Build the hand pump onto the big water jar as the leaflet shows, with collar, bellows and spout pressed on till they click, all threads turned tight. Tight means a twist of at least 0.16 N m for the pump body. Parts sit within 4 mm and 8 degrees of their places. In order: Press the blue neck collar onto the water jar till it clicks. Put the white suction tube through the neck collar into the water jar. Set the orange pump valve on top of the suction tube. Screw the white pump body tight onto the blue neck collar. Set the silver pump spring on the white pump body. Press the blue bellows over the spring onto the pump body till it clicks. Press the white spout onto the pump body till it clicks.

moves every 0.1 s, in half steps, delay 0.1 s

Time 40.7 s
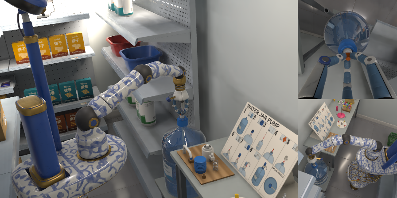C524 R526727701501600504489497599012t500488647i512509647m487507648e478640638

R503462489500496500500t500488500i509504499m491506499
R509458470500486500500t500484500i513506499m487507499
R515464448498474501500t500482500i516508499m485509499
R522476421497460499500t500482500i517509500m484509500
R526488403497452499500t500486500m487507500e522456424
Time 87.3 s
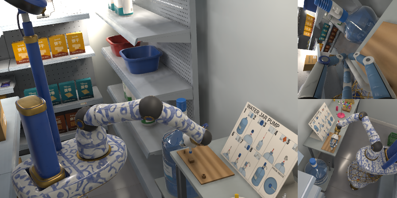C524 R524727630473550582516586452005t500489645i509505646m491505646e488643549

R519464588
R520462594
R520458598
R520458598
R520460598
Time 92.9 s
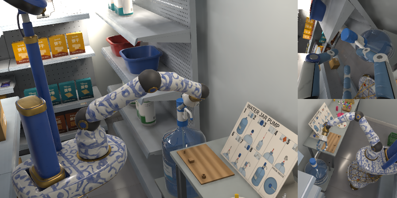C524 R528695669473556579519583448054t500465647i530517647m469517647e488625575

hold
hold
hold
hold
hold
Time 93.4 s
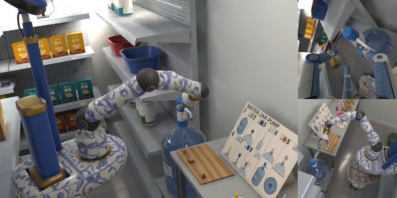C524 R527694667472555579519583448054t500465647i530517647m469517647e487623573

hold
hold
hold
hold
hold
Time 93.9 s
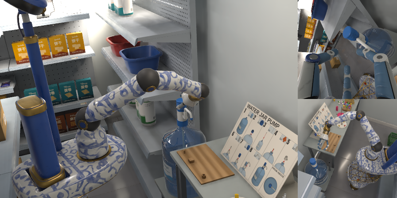C524 R527694667472555579519583448054t500465647i530517647m469517647e487623574

hold
hold
hold
hold
hold
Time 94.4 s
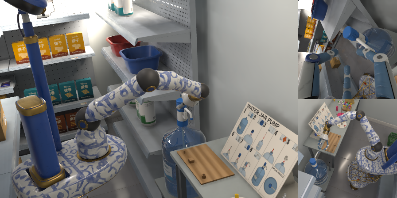C524 R527694667472555579519583448054t500465647i530517647m469517647e487623574

done
